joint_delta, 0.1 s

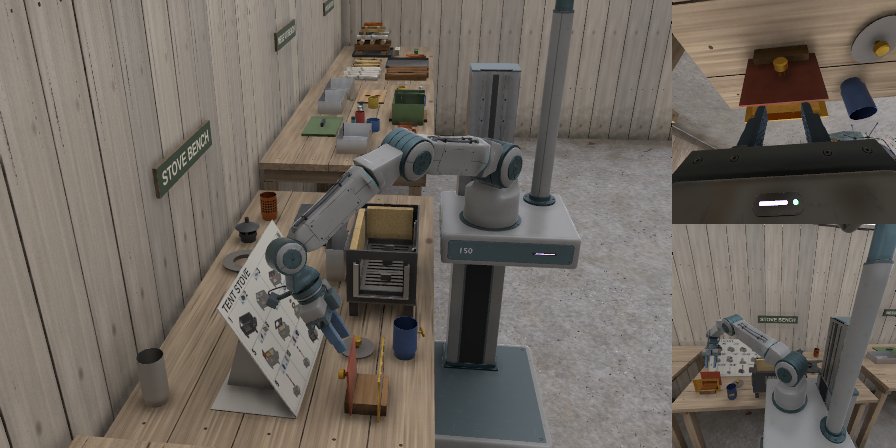R joints 37 67 -10 54 30 83 37, 571 -345 816, 0 49 -87, -100 0 0, 42. Torso joints 487. Base. Camera 1687 -197 1625, -89 -12 -43, -13 99 -2

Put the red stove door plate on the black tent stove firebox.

R502523502489501488495500
